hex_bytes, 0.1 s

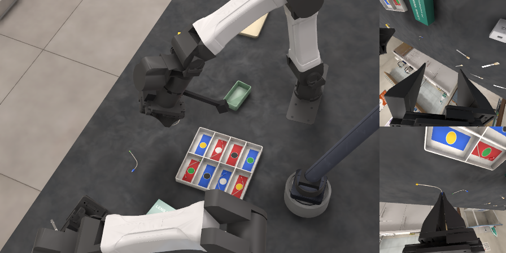R -105 1217 849, -43 90 -4, 11 1 -99, 3. L -225 1170 544, -19 69 70, -61 48 -63, 75. Camera 1282, -4 82 57, 100 4 0

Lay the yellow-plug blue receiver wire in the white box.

8C18CB7DB7E481B7DAFFF800800800800800800000
